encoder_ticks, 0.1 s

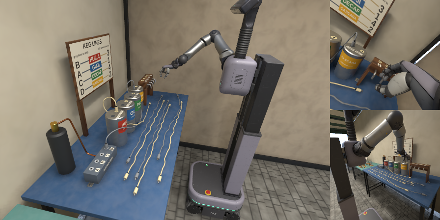R joints 149 52 9 118 34 28 -62, 538 -243 270, 28 19 -94, 94 -27 22, 19, tips 13 24 105, 20 55 106, 5 55 106, -8 34 56. Torso joints 809. Base. Camera 293 1119 726, 14 -87 -48, -98 -18 5
3749,2636,2149,3395,2432,2369,1339,19,13,24,105,20,55,106,5,55,106,-8,34,56,809,0,0,2048

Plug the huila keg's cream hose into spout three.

3611,2680,2223,3355,2321,2380,1376,19,13,24,105,20,55,106,5,56,106,-8,34,56,809,0,0,2048
